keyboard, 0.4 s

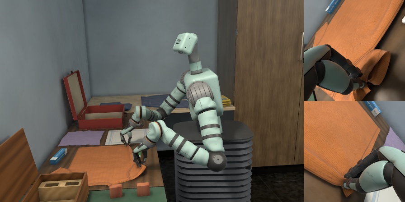R -164 603 1493, 6 100 0, -100 6 -6, 0, tips 12 32 105, 18 43 106, 5 42 105. L -71 590 1201, 5 100 -1, 98 -5 -18, 0, tips 12 -32 104, 18 -40 105, 4 -40 105. Base. Camera 625, -1 23 97, 100 3 0

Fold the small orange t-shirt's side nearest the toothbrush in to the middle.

R> a9 r15 l5 L> a24 r34 s1 q3 l5
